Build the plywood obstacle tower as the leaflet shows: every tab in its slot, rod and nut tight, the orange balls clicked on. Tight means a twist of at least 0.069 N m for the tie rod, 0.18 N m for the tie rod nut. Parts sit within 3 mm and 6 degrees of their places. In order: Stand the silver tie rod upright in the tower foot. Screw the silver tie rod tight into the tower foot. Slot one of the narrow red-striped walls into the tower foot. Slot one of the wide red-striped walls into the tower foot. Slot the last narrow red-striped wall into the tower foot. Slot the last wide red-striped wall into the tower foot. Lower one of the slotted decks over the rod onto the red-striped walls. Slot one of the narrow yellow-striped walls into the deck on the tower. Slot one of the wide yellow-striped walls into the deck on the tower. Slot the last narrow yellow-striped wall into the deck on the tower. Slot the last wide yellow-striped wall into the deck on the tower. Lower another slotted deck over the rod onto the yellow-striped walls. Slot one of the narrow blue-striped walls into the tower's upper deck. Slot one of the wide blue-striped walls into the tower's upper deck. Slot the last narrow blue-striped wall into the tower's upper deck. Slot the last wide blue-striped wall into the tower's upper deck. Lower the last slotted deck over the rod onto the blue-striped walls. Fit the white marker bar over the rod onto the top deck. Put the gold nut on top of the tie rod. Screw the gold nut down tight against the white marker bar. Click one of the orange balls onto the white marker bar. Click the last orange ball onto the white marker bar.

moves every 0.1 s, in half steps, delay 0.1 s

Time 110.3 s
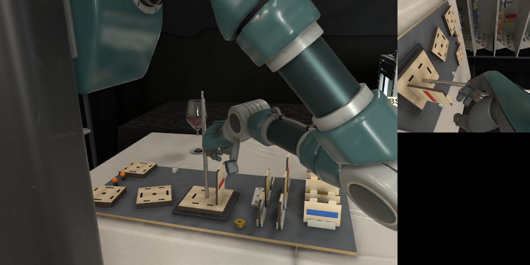C516 R516575453532570564413495549020t514529625i524564626m506565626r490540561l478540555e555540339

R564490493500540500500r500501503l500500502
R567490507500540500500r500500502
R568492517498540499500r500500502
R566494528498540499500l500500502
R566494534500540498500
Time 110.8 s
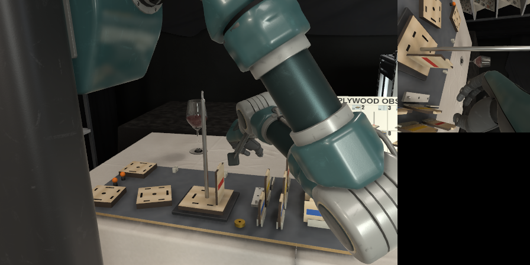C516 R534573453552571548435496576020t515529625i524564625m506565626r490540565l478540558e545546333

R568496535500540498500
R568494537500540498500l501499501e454532556
R568494537498540499500e455528564
R566494538498538499500
R568494537500538498500
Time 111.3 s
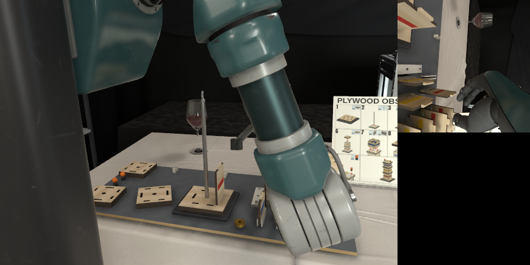C516 R553572462565571525466498594020t515529625i524564625m506565626r490540566l479539560e533554346

R568494537500540498500
R568494537500540498500
R569494539500538498500
R566496538500538500500e512486579
R564498536500540500500e520480577
